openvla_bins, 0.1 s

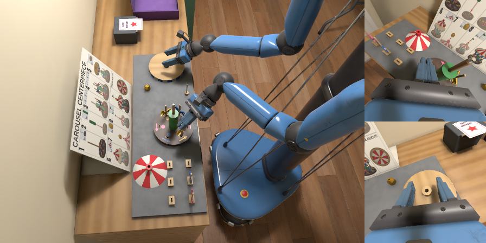R -72 -291 1292, -82 16 54, 14 -87 47, 56. L 0 15 1064, -66 68 32, -58 -73 37, 3. Base. Camera 1090, 3 -47 -88

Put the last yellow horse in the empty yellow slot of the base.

128 128 128 128 128 128 151 128 129 131 128 128 129 0 128 128 128
